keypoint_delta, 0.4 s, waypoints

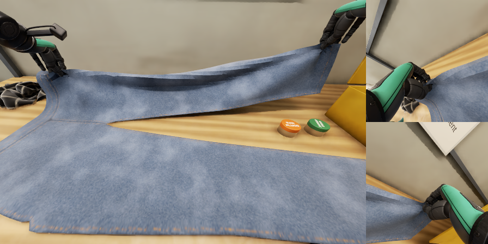R 449 79 478, 17 93 31, 23 -35 91, 0, tips 17 47 122, 17 59 126, 3 51 123, -12 50 122, -28 51 109. L -441 176 482, -17 96 23, 30 27 -91, 0, tips 17 -43 123, 23 -58 126, 4 -56 125, -12 -51 121, -28 -53 109. Base. Head -2 20. Camera 1126, 1 64 77, 100 -1 0

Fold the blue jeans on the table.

R493465463504493521504489520t502525486i503478491m501496497r500500500l500500500 L500486478497497515498495515t502473486i497518492m500509496r500500501l500500500 B500500500 E500501
